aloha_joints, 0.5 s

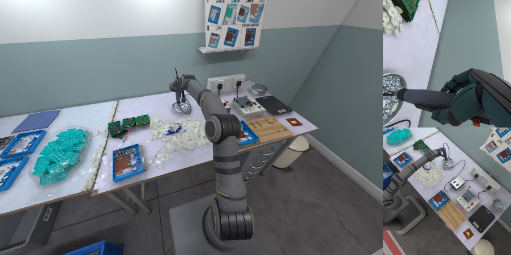R joints 15 42 25 55 -4 26 -65, 737 4 172, 59 -36 -72, 63 77 13, 30, tips 12 16 105, 20 59 105, 4 59 105. Torso joints 339. Base. Head -17 45. Camera 18 135 574, 67 -21 -71, -29 -96 0
[0.259, 0.733, 0.433, 0.963, -0.075, 0.462, -1.143, 0.37, 0.012, 0.016, 0.105, 0.020, 0.059, 0.105, 0.004, 0.059, 0.105, 0.339, 0.000, 0.000, 0.000, -0.298, 0.787]

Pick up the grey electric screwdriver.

[0.259, 0.731, 0.434, 0.964, -0.075, 0.461, -1.142, 0.19, 0.014, 0.043, 0.097, 0.018, 0.045, 0.101, 0.005, 0.046, 0.100, 0.339, 0.000, 0.000, 0.000, -0.299, 0.787]
